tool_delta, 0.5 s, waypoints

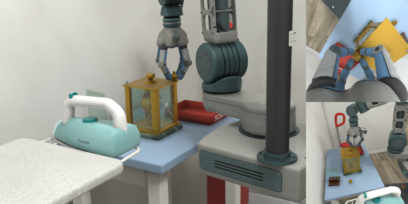R 54 365 1676, 0 100 0, -76 0 64, 30, tips 0 -25 157, 24 0 157, 0 25 158, -25 0 157. Base. Camera 560, -1 26 96, 100 4 0

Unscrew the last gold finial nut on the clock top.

R500500500500500637501t500500500i501500501m500500500r500500500 B500500500
